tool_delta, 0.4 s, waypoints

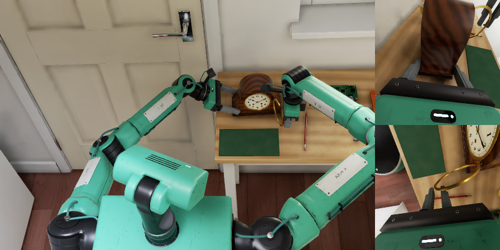R 188 1456 1067, -8 100 -3, 10 3 99, 16. L 18 1504 1207, 87 50 -1, -1 0 -100, 80. Camera 1540, -8 80 59, 99 11 0

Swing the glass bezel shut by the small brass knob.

R501500500500500500492 L500500501500500500492
